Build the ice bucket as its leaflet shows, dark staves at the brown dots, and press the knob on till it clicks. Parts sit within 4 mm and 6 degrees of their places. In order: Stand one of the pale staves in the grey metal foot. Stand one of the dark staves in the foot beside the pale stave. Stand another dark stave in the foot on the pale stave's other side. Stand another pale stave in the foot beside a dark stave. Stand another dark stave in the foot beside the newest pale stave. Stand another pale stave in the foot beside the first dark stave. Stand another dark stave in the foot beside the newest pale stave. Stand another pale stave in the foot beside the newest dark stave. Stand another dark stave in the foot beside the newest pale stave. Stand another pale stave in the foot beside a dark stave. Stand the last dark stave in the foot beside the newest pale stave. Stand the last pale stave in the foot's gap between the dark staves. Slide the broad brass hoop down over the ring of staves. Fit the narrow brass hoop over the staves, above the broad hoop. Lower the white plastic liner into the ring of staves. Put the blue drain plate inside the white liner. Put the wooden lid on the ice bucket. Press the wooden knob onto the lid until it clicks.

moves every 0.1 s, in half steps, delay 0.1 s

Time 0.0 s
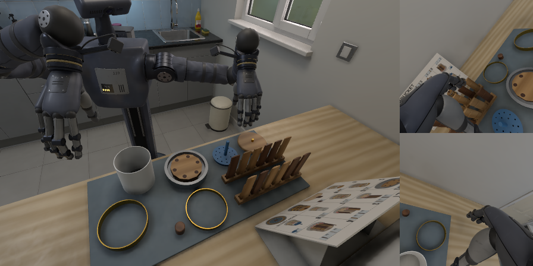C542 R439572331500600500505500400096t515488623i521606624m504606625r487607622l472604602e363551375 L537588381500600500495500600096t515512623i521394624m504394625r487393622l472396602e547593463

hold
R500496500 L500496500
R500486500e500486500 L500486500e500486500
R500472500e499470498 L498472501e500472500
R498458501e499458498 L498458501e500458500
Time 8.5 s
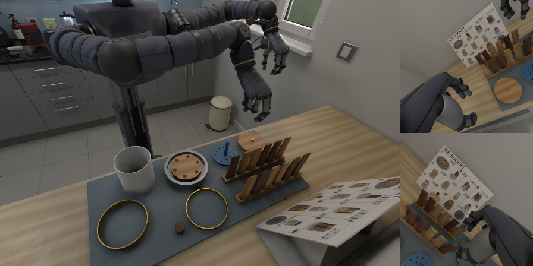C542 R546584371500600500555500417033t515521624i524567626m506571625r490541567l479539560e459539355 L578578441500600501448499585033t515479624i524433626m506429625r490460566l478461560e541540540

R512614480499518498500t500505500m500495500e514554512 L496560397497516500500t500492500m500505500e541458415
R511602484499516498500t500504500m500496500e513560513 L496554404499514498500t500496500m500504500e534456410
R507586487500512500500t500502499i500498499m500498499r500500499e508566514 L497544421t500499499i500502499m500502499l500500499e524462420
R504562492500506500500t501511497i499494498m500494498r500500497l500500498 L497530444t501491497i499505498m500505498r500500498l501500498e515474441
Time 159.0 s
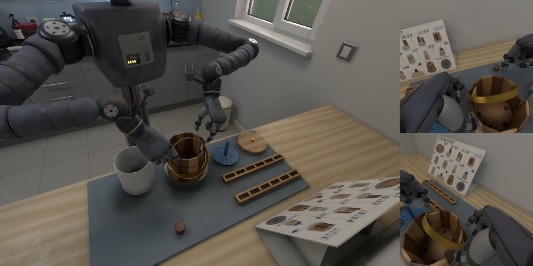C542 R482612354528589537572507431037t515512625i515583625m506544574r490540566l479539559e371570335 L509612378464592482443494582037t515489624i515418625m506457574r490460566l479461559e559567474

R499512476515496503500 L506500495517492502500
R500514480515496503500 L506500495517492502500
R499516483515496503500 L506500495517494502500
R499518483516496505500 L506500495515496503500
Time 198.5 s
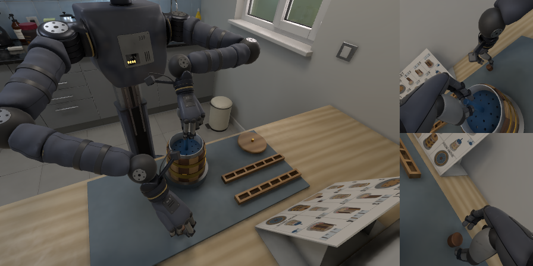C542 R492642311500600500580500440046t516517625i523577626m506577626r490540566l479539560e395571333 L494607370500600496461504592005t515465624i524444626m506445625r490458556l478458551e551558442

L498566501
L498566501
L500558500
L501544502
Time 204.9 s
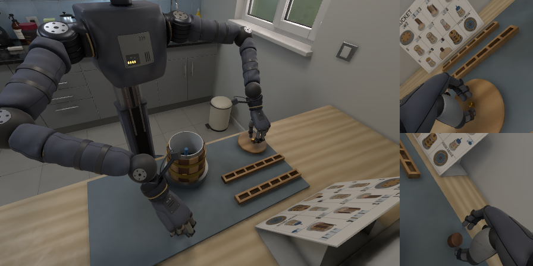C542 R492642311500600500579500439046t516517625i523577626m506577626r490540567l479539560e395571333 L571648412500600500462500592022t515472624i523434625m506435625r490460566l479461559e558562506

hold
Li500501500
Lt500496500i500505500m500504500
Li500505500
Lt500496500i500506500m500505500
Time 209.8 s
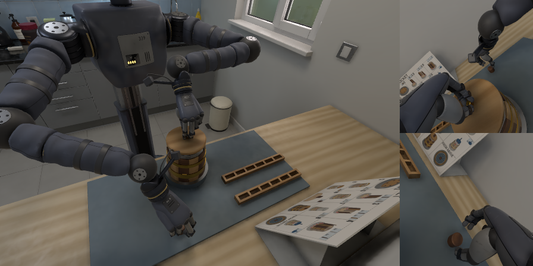C542 R492642311500600500579500439046t516517625i523577626m506577626r490540567l479539560e395571333 L494606370503600492462509592002t515464624i524447626m506447625r490457556l478458551e550557442

L498512501
hold
hold
L500502500
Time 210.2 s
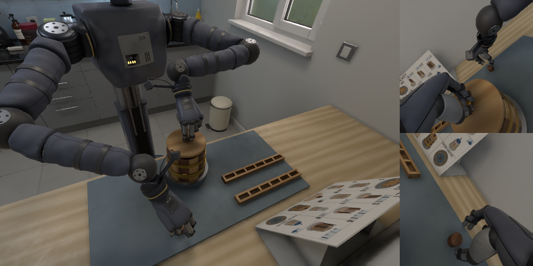C542 R492642311500600500579500439046t516517625i523577626m506577626r490540567l479539560e395571333 L494608370504600491462510592002t515463624i524447626m506447625r490457556l478458551e550559442

Lt502488496i498510496m500503499
Lt501496499i499504499m500501500
Lt500501500i500499500m500499500
Lt500502500i499498500m500498500
Lt500504500i500497500m500496500
Lt500505500i500496500m500495500
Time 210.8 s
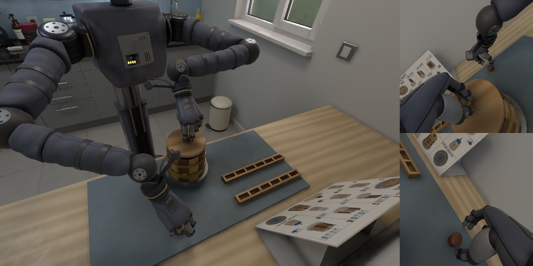C542 R492642311500600500579500439046t516517625i523577626m506577626r490540567l479539560e395571333 L494608370504600491462509592005t515465624i524444626m506445625r490457556l478458551e550559442

Lt500509500i500489499m500490499r500502504l500501501
Lt500510501i500492499m500493500r500501503l501502505
Lt500510501i500495499r500502507l500501504
Lt501509501r500501504l500501503
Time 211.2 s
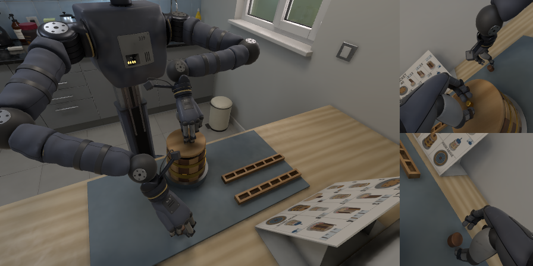C542 R492642311500600500579500439046t516517625i523577626m506577626r490540567l479539560e395571333 L494608370504600491462510592019t515470623i524435625m506436625r490458559l478460554e550559442

L500500503i500501500r500500504l500500502
L500484503t501507501r500500502
L504466502t500505501r500500502l501500502
L519456511500502500500t500497500r500500502e513470520
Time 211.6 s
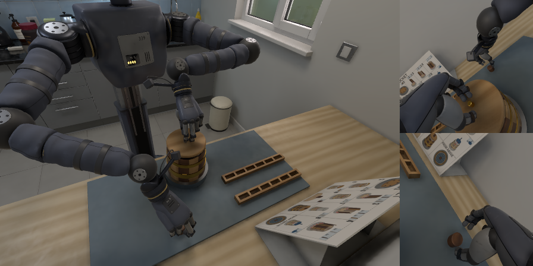C542 R492642311500600500579500439046t516517625i523577626m506577626r490540567l479539560e395571333 L494606370504600492462509592027t516478624i524436625m506436625r490459564l478460557e550558442

L538456523501508502500t499493500r500500502l500500502e530464552
L565454541507530502500r500501501
L587450554510550503500r500501501
L598446561512560503500t500498500
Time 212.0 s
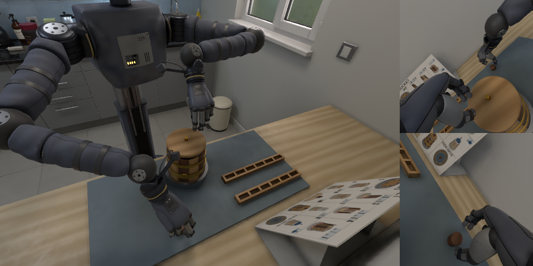C542 R492642311500600500579500439046t516517625i523577626m506577626r490540567l479539560e395571333 L504596376502600495476506597021t515472624i524436625m506436625r490459566l478460559e556551453

L597446559510556503500l501501501
L582452550504536502500
L563464539
L538480523e498488540
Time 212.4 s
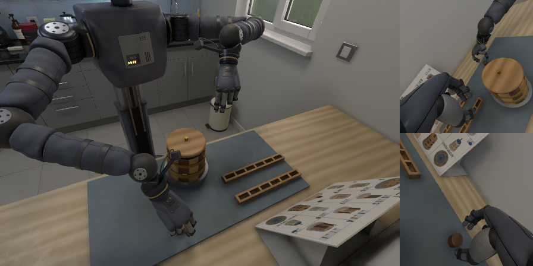C542 R492642311500600500579500439046t516517625i523577626m506577626r490540567l479539560e395571333 L523586388500600499508501600020t515471624i524436625m506436625r490460566l479461560e562546482

L520490510
hold
hold
hold
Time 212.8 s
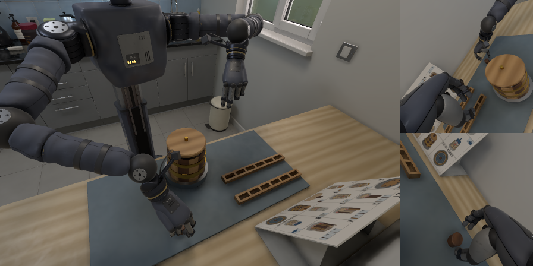C542 R492642311500600500579500439046t516517625i523577626m506577626r490540567l479539560e395571333 L527584391500600500508500600020t515471624i524436625m506436625r490460566l479461560e562545488

R500518500
R500538500
R500544500
R500536500499498498500
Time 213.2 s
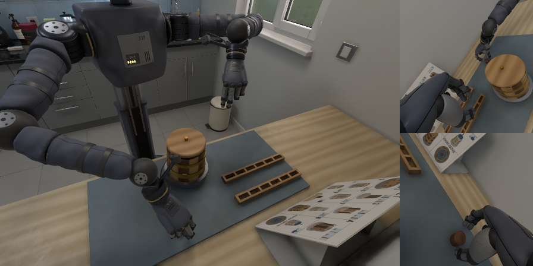C542 R492647311500600500579500439046t516517625i523577626m506577626r490540567l479539560e396573334 L527584390500600500508500600020t515471624i524436625m506436625r490460566l479461560e562545488

R500522500
R498508501500500500500
hold
R500498500t499504500i500495500m500495500
Rt499505500
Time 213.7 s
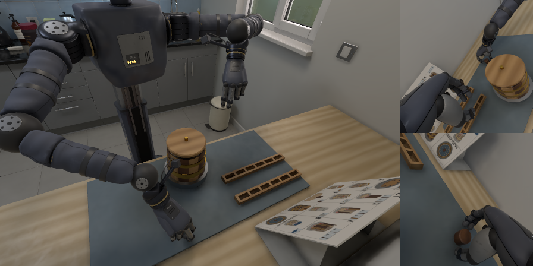C542 R492651311500600500580500440046t516517625i523577626m506577626r490540567l479539560e396576334 L527584390500600500508500600020t515471624i524436625m506436625r490460566l479461560e562545488

Rt500505500i500494500m500494500
Rt500505500i500494500m500494500
Rt500505500i500494500m500494500
Rt500505500i500494500m500494500
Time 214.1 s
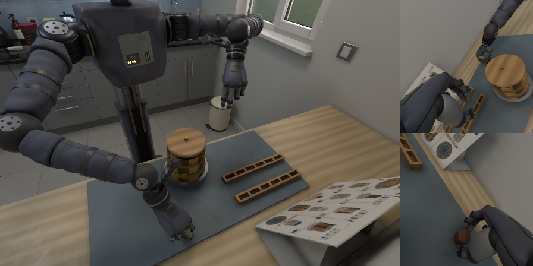C542 R492651311500600500580500440034t515522625i523570626m506571626r490540567l479539560e396576334 L527584390500600500508500600020t515471624i524436625m506436625r490460566l479461560e562545488

Rt500505500i500494500m500494500
Rt500500499i500499500m500494500
Rt501518495i499491497m500492497r500500498l500500498
Rt504535487i498484494m499486493r500500497
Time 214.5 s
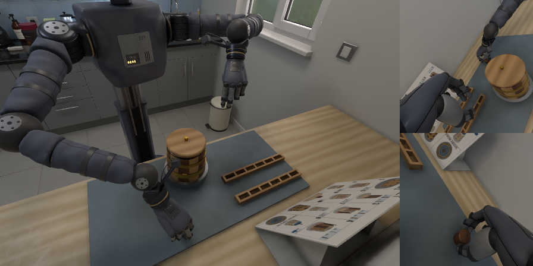C542 R492651311500600500580500440027t515524625i524566626m506565626r490540567l479539560e396576334 L527584390500600500508500600020t515471624i524436625m506436625r490460566l479461560e562545488

R498498501t504538485i498482494m499485492l501500497
R500484503t504533487i498484494m500486493r500500497
R501468507t504533487m500485493r500500497l501501497
R500450520i497483494r500500497
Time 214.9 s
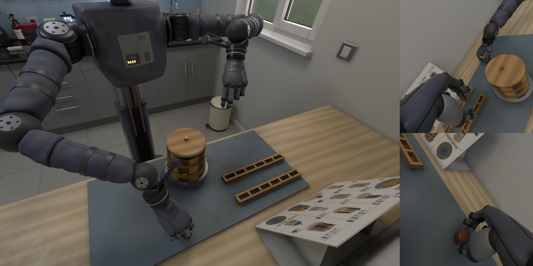C542 R492650311500600500580500440023t515527624i524565625m506564625r490540563l479540557e396575334 L527584390500600500508500600020t515471624i524436625m506436625r490460566l479461560e562545488

R503436536r500500497l500500498
R502426549t504534487i497482494r500500497l500500498e490466490
R503420556t504536485i497481493m499483492l500500498e494460489
R505420559t505540482i497479492m499481491r500501497l500501498
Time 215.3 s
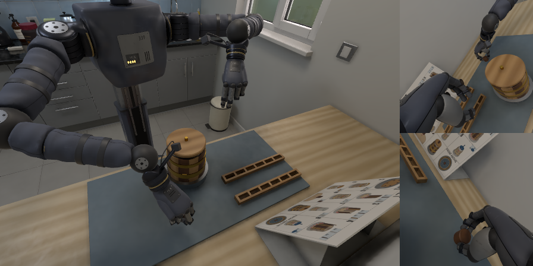C542 R492637318501600500580499440023t515527624i524565625m506565625r490540560l479540554e393570333 L527584390500600500508500600020t515471624i524436625m506436625r490460566l479461560e562545488

R505420559t506544478i496477490m500479489l500501498
R503420559i495476490
R503420559m500481490r500501499l500501499
R503422563m497480490
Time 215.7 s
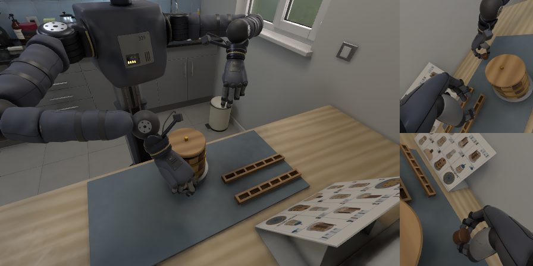C542 R493619331501600500580499440023t515527624i525565625m508564625r490541557l478541552e393563331 L527584390500600500508500600020t515471624i524436625m506436625r490460566l479461560e562545488

R504426568e526466498
R503440576t508544478r499502499e529468498
R503456586e538474501
R501470593e546486504
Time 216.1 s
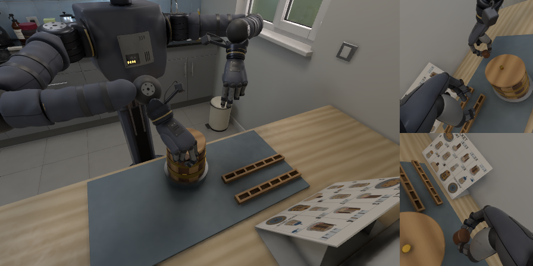C542 R494604346501600500580499440022t514527624i522565625m507563625r490542556l478542551e398556330 L527584390500600500508500600020t515471624i524436625m506436625r490460566l479461560e562545488

R501480593
R501492580
R501502560
R499508534t508541480i498477491m498482491l500500499
